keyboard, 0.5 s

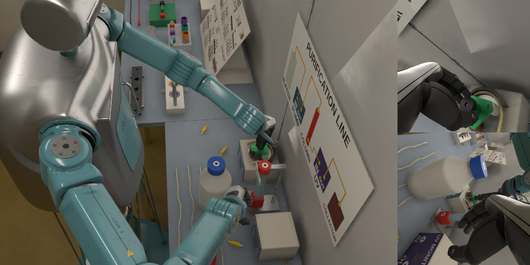R 135 967 520, 47 88 0, 0 0 100, 35, tips 15 22 124, 21 72 125, 4 71 125. L 214 1001 797, 0 100 0, -54 -1 -84, 26, tips 16 -26 124, 21 -67 125, 3 -66 125. Base. Camera 1146, 0 77 64, 100 -1 0

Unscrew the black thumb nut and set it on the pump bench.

L> a2 e59 z8 thumb 0 3 0 index 0 -3 0 middle 0 -4 0
